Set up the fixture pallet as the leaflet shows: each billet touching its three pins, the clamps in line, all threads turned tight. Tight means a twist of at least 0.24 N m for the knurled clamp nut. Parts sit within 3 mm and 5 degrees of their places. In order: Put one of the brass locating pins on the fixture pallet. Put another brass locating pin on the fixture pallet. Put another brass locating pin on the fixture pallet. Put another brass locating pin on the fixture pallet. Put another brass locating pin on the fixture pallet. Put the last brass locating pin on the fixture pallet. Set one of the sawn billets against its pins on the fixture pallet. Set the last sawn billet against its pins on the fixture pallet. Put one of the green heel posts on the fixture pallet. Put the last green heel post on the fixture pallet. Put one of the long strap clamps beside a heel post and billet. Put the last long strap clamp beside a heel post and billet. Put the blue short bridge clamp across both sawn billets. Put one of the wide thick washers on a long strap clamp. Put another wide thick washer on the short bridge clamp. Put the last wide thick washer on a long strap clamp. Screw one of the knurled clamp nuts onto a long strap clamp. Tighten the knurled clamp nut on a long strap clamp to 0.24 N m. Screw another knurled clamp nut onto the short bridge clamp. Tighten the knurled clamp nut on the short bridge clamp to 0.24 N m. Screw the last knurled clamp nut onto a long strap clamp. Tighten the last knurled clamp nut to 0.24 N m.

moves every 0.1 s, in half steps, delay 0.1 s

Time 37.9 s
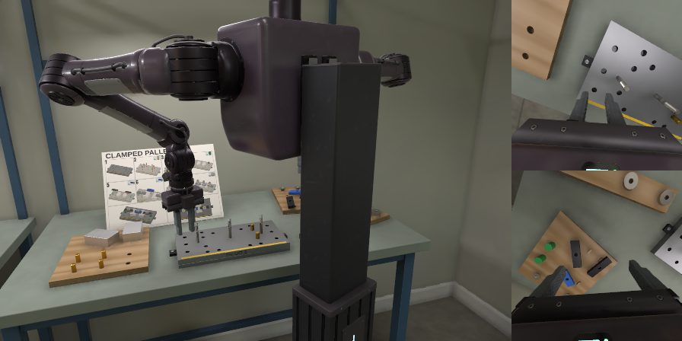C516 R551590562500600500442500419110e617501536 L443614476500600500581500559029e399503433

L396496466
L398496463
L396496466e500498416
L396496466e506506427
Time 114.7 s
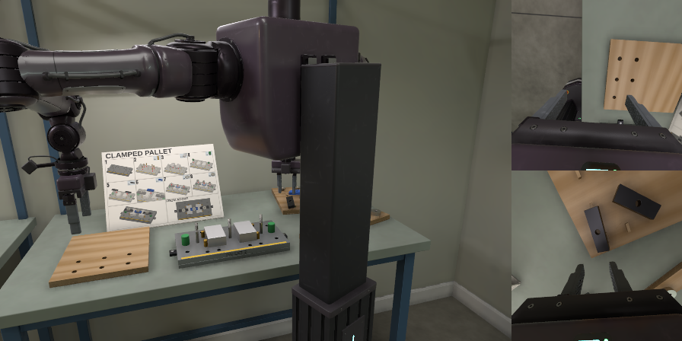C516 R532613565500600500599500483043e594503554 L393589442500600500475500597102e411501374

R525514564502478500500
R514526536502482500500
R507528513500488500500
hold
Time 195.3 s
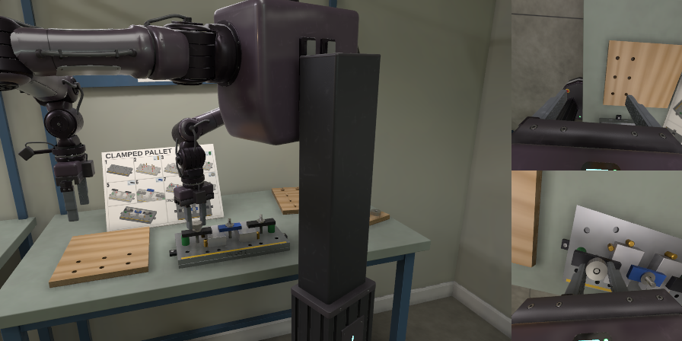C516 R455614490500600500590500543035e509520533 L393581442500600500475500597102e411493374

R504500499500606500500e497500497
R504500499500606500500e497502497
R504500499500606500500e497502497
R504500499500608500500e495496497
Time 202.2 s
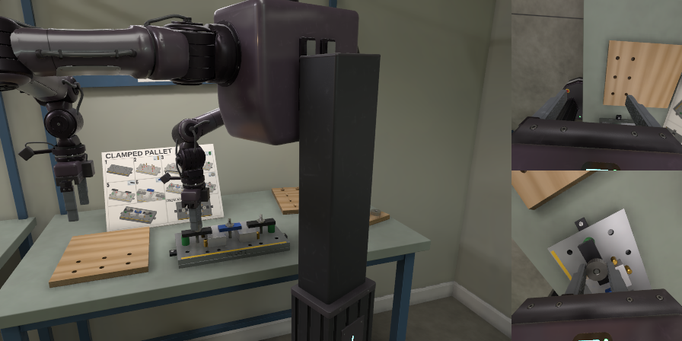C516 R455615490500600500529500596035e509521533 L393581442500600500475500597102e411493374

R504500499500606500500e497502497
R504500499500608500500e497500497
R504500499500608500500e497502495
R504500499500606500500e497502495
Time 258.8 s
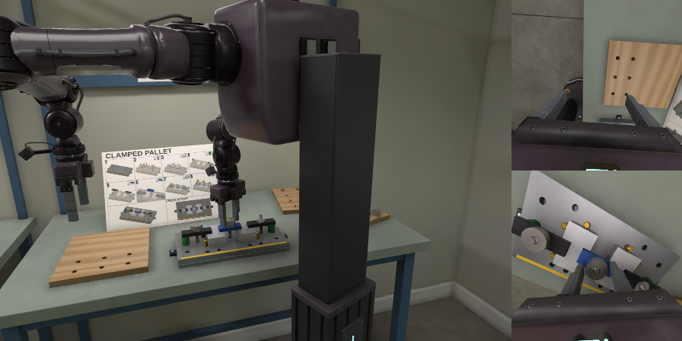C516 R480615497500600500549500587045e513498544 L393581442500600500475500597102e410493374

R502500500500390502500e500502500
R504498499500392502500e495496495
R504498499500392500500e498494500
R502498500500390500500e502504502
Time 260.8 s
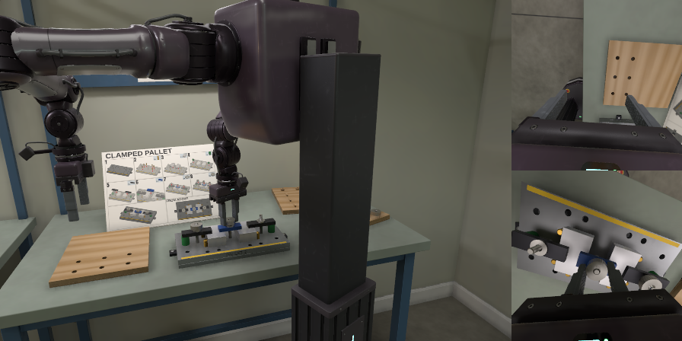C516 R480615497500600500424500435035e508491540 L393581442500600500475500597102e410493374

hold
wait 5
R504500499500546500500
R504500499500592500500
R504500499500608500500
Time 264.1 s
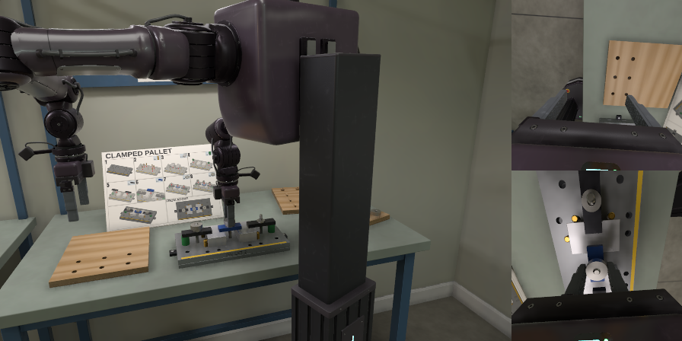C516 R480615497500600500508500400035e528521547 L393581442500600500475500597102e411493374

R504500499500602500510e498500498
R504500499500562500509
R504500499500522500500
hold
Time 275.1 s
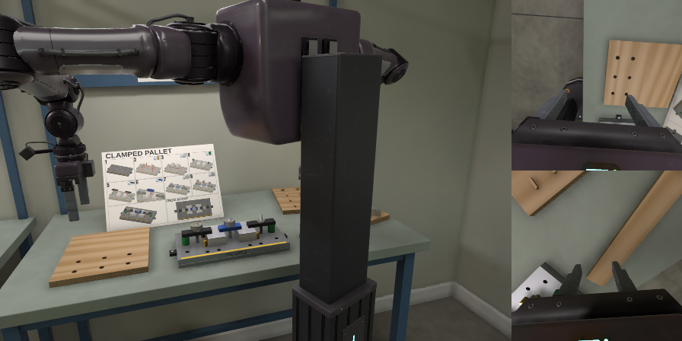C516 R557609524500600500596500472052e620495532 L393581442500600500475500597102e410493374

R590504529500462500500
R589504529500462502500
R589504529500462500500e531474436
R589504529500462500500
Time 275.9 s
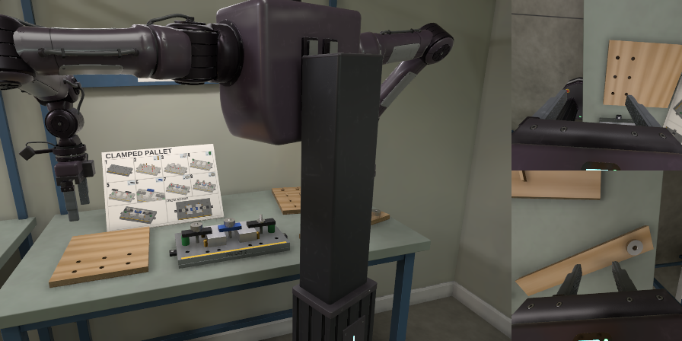C516 R596612537500600499595500530052e632482508 L393581442500600500475500597102e410493374

R582510527502464500500e501492494
R566518520502466500500
R538530512500472500500
R515528505500482500500
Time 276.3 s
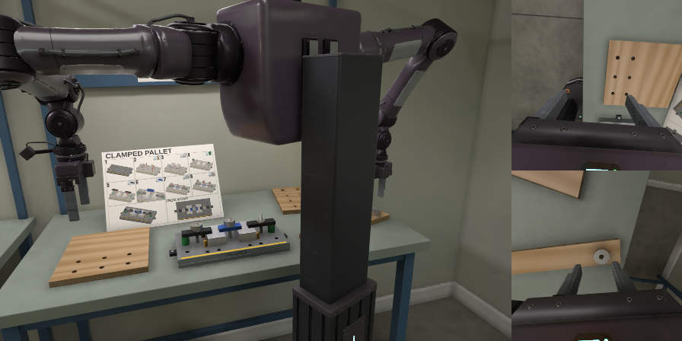C516 R612615543500600500584500554052e631482510 L394581442500600500475500597102e410493374

R504514501500492500500
hold
hold
R501498496
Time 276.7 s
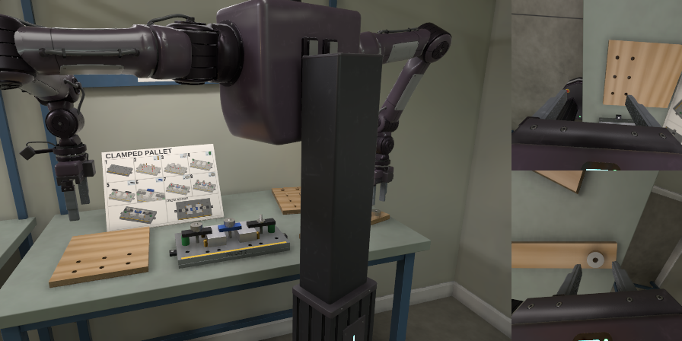C516 R613618543500600499581500559052e631483512 L393581443500600500475500597102e410493374

hold
hold
R498500498
R497500497
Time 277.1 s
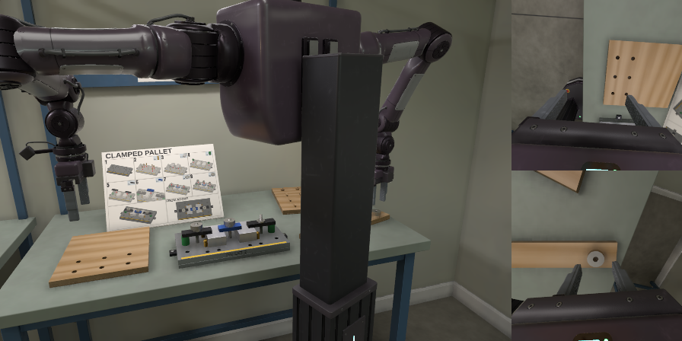C516 R613618543500600500581500558052e631483512 L394581443500600500475500597102e410493374

hold
hold
R500500498
R500502498500498500500
R500508500500488500500
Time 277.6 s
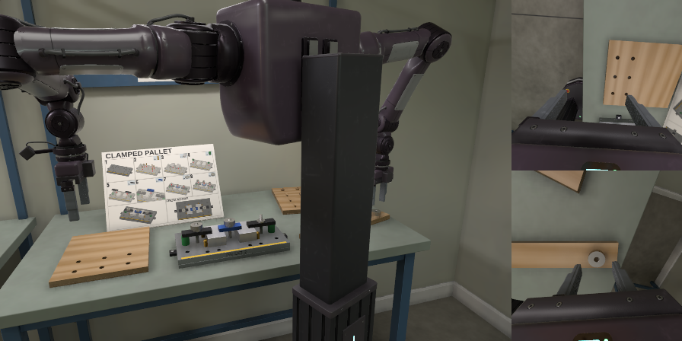C516 R612618543500600500581500559052e631483512 L394581442500600500475500597102e410493374

R500516500500478500500
R500530498500476500500
R502540498502482500500
R500540500502490500500
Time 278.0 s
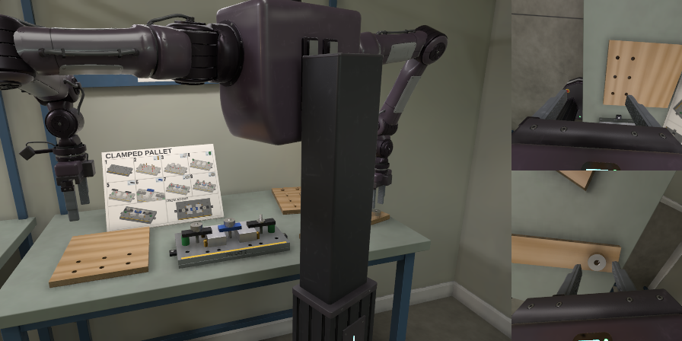C516 R612624543500600500571500570052e629486518 L393581443500600500475500597102e410493374

R500532500e480516539
R502518498
hold
hold
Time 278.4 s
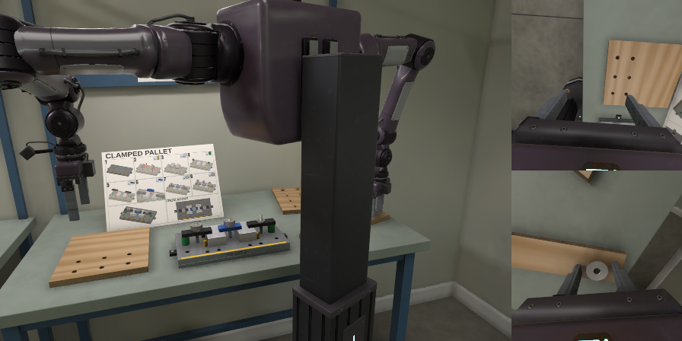C516 R612630543500600500570500572052e626488524 L393581443500600500475500597102e410493374

R500498498500500500460
R500500498500500500460
R500500500500500500460
R502498500500500500460
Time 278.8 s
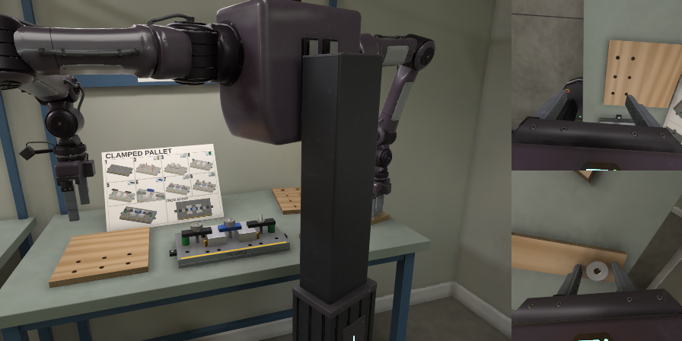C516 R612630543500600500570500572038e626488524 L394581442500600500475500597102e410493374

R502498498500500502466
hold
hold
hold
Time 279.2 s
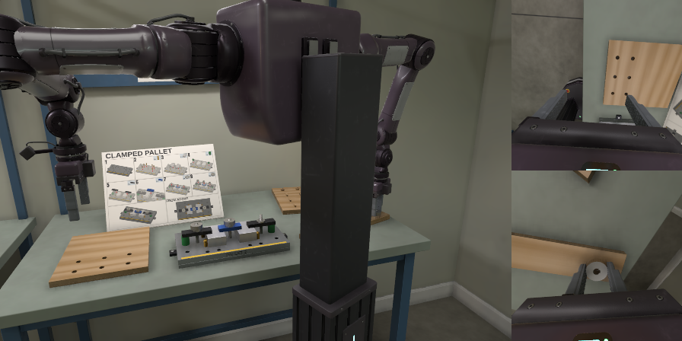C516 R612630543500600500570500572034e626488524 L394581443500600500475500597102e410493374

hold
hold
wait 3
R495476497500492500500
R487456495500482500500
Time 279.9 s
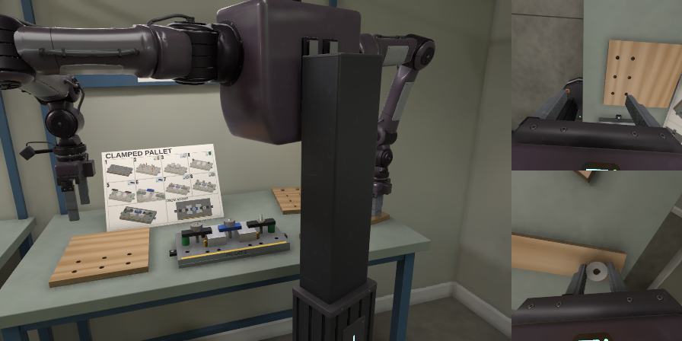C516 R612628543499600500568500574034e627487522 L394581443500600500475500597102e410493374

R464456484500472500500
R439464475500466500500
R422474470500464500500
R415482468500462500500
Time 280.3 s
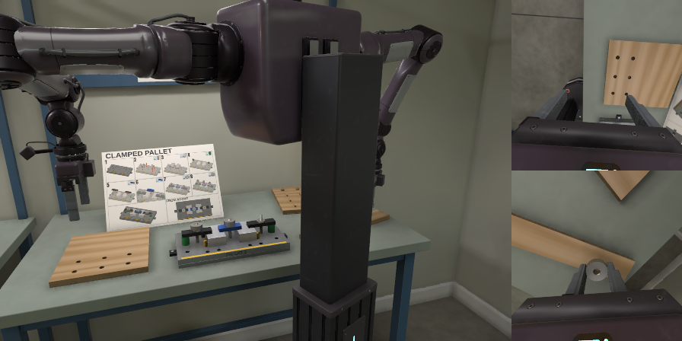C516 R600620538500600500548500588034e628483519 L394581442500600500475500597102e410493374

R413484466500462500500
R413484466500464500500
R413484466500464500500
R413484466500462500500
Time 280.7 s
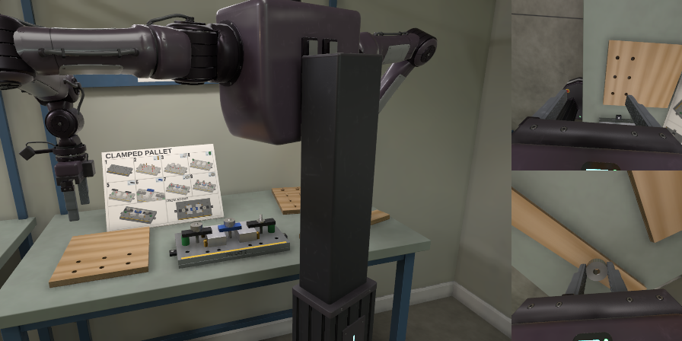C516 R580616532500600500521500598034e626486524 L393581443500600500475500597102e410493374

R414484464500462500500
R413484466500462500500
R413484468500464500500
R413484468498464500500
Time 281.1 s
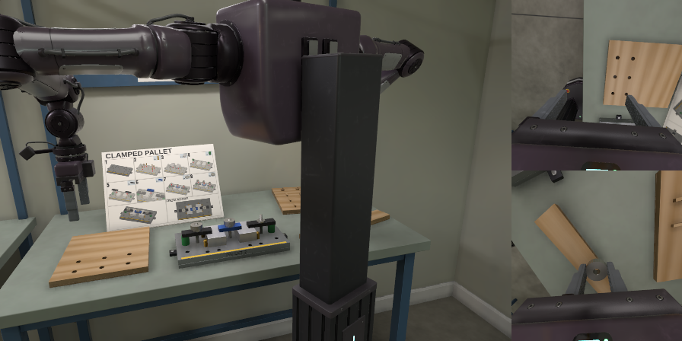C516 R560613524500600500492500600034e619495534 L393581442500600500475500597102e410493374

R413484466498462500500e438556561
R413484466500462500500e417554568
R415482468502464500500e404552564
R415482466500464500500
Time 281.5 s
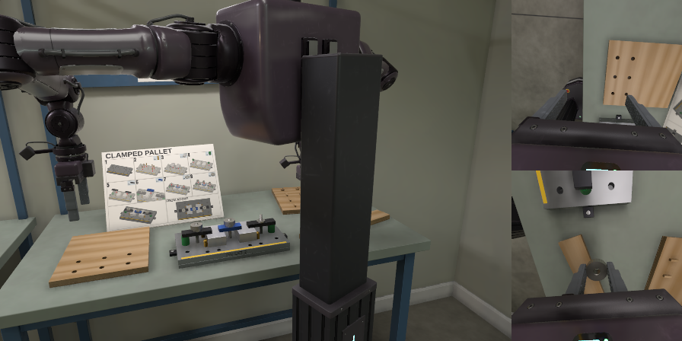C516 R541609517500600500464500593034e602507547 L393581443500600500475500597102e410493374

R415484466500462500500
R415484466500462500500
R413484466500464500500e366524532
R415484466500464500500e355496528
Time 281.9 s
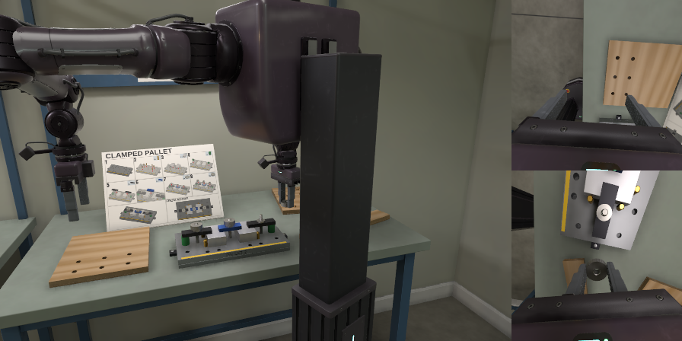C516 R521606510500600500439500580034e575516556 L393581442500600500475500597102e410493374

R417488467500462500500e359476519
R428496471500464500500e378472505
R452512480500470500500e424488499
R479524490498476502500e468504493
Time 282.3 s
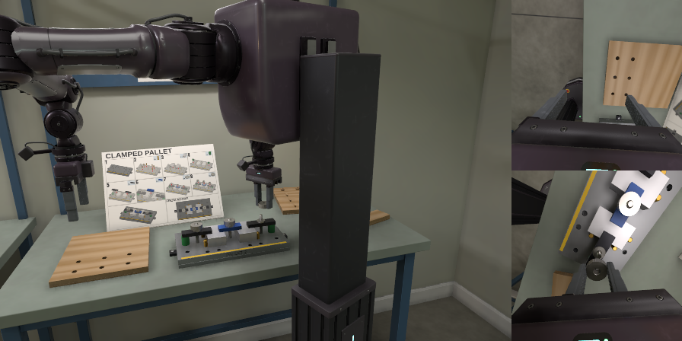C516 R505606504501600500421500561034e549512558 L393582442500600500475500597102e411493374

R497518497498488502500
hold
R504500499500500500500
hold
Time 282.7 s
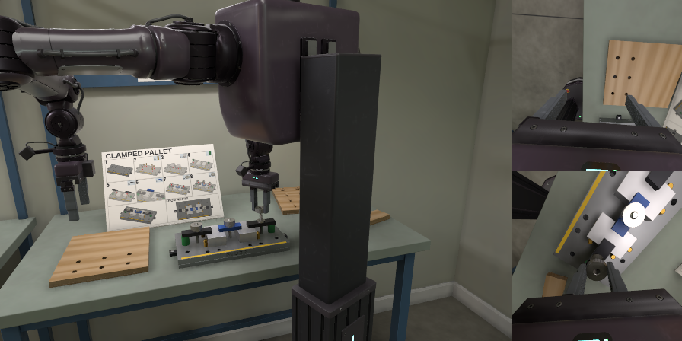C516 R505609504500600500417500556034e548513557 L394581442500600500475500597102e411493374

R500500500500498500500
R502500500500492500500
R504500499500484500500
R504500499500482500500
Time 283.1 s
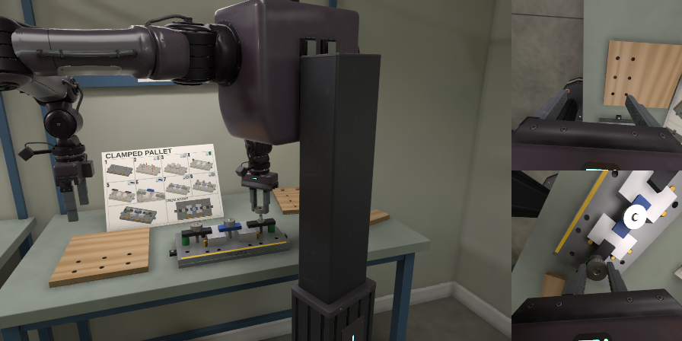C516 R504609504500600500414500551034e548513557 L393581442500600500475500597102e411493374

R504502501500482500500
R504502501500478500500
R502504500500474502500
R502508500500480502500
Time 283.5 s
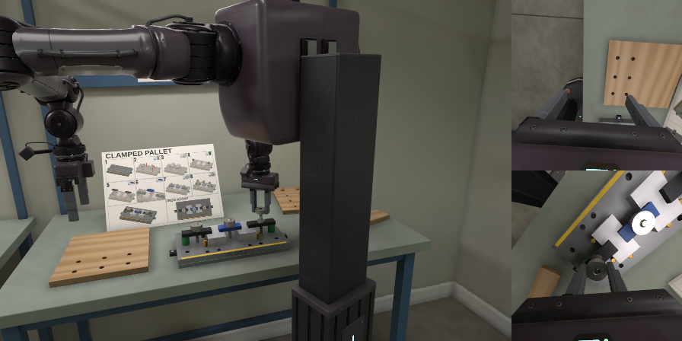C516 R505610504500600500407500536034e547512557 L393581442500600500475500597102e411493374

R502512500500490500500
R504518499
R504520499
R502514500
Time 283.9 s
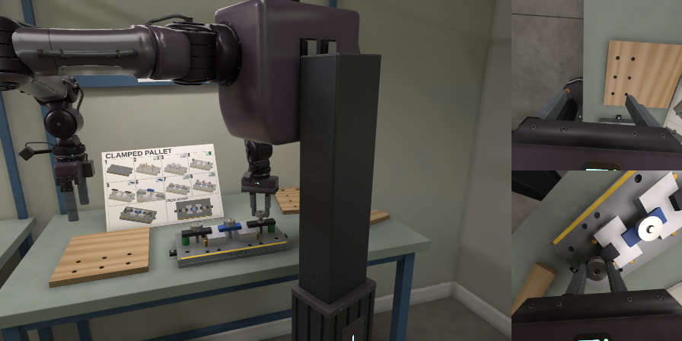C516 R505614504500600500405500531034e547514557 L393581442500600500475500597102e411493374

R502504500
hold
hold
R502500500500544500500
R502500500500586500500
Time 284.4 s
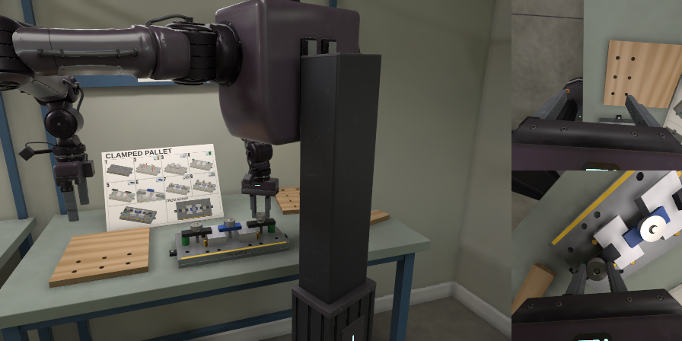C516 R505614504500600500406500535034e548515557 L393581442500600500475500597102e411493374

R502500500500602500500
R502500498500604500500
R502500498500604500500
R502500498500604500500
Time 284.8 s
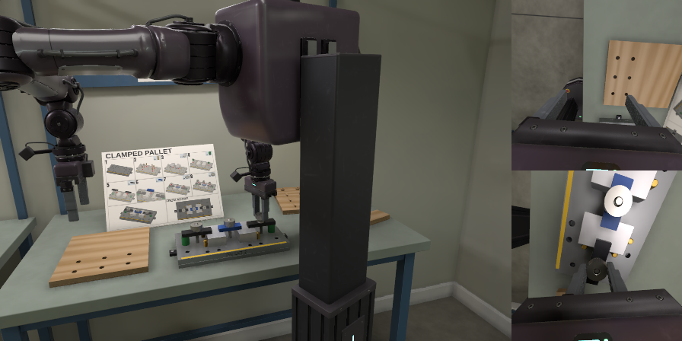C516 R505614504500600500457500590034e552520555 L393581442500600500475500597102e411493374

R502500498500604500500
R502500498500602500500
R502500498500602500500e498498500
R502500498500604500500
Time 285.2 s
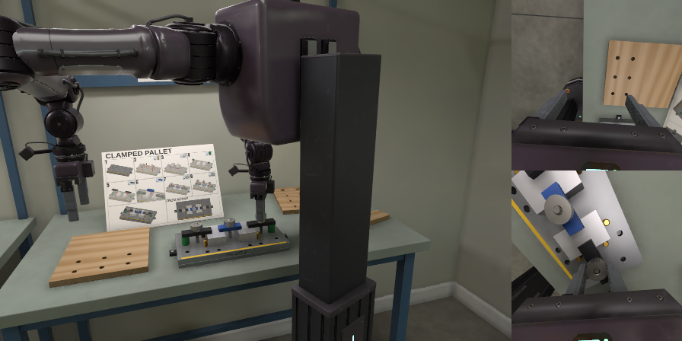C516 R505614504500600500534500594034e554523554 L393581442500600500475500597102e411493374

R502500498500604500500e500502498
R502500498500602500500e494496501
R502500498500602500500
R502500498500604500500e498502500
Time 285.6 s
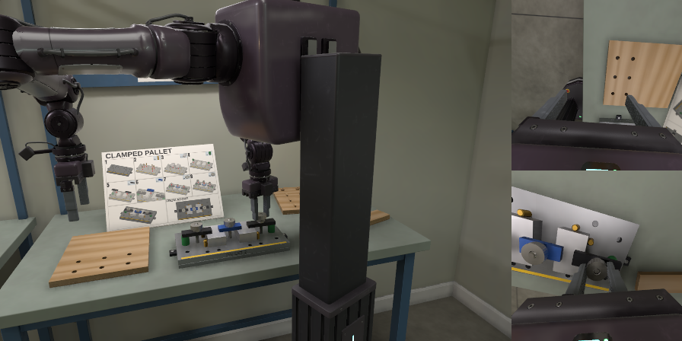C516 R505614504500600500591500543034e555523554 L393581442500600500475500597102e411493374

R502500498500604500500e494496501
R502500498500602500500
R502500498500604500500e496500499
R502500498500604500500e494498501
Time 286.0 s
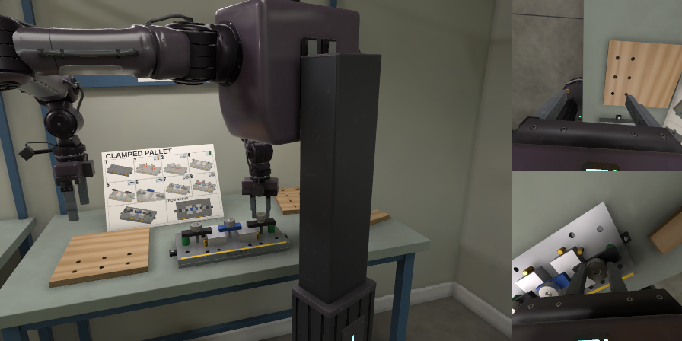C516 R505614504500600500594500466034e555523554 L393581442500600500475500597102e411493374

R502500498500602500500e500502498
R502500498500602500500e496498499
R502500498500604500500
R502500498500604500500e498502500
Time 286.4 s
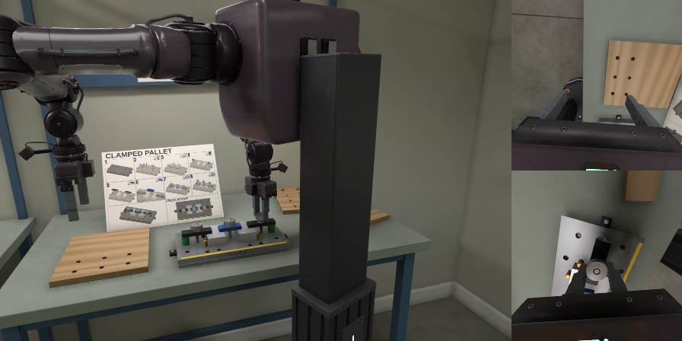C516 R505614504500600500542500409034e555524554 L393581442500600500475500597102e411493374

R502500498500602500500e494496501
R502500498500602500500
R502500498500604500500e509516494
R502502498500596500510
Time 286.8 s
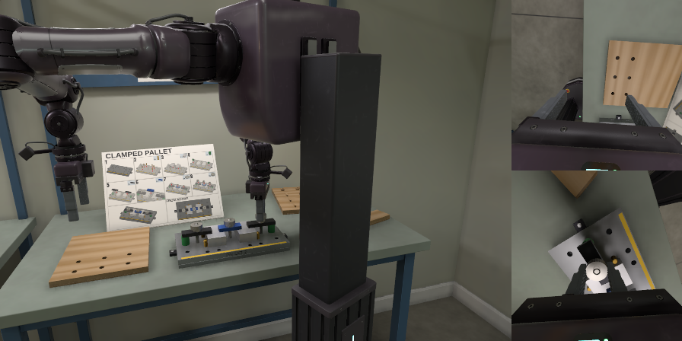C516 R505614504500600500465500406034e555525553 L393581442500600500475500597102e411493374

R502502498500560500500
hold
hold
hold
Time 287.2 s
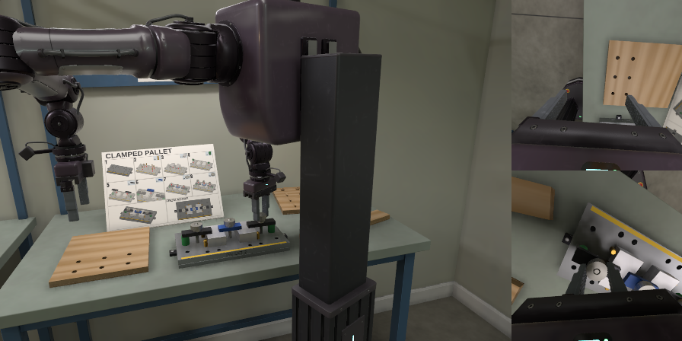C516 R505615504500600500434500425039e556527553 L393581442500600500475500597102e411493374

hold
R504498501500492502500
R504498501500454502500
R502498500500412500500e486480509
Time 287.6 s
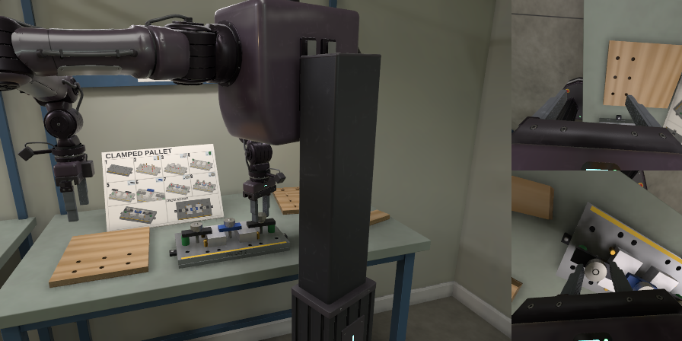C516 R505615504500600500439500420044e557526553 L393581442500600500475500597102e411493374

R502498500500394500500
R502500500500392500500
R502500500500392500500e481478508
R502498500500392500500
